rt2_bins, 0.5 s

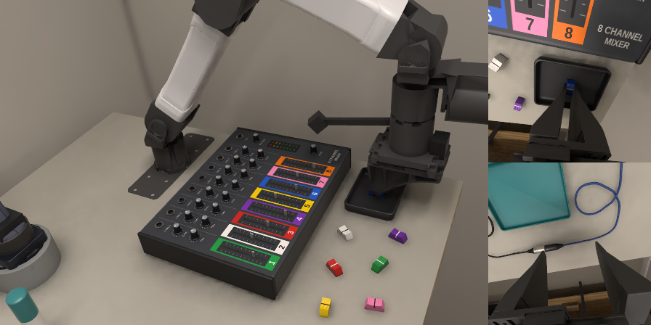R 399 -297 127, -2 4 -100, -2 100 4, 75. L 435 336 21, 0 1 -100, 1 100 1, 10. Camera 585 -234 512, -46 67 -59, 87 48 -13

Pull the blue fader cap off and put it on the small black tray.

0 128 128 128 128 128 128 0 128 128 126 128 130 128 145
